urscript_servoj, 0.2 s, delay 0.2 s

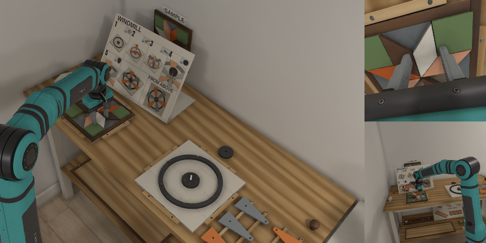R joints -42 6 107 0 68 -58, 532 417 35, 0 0 -100, -99 -17 0, 47. Camera 74 -638 1176, 45 54 -71, 81 -59 7
servoj([-0.7246, 0.0972, 1.8618, -0.0027, 1.1842, -1.0144])
rq_move(147)

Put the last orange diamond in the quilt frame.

servoj([-0.7246, 0.0929, 1.8536, -0.0027, 1.1977, -1.0143])
rq_move(134)
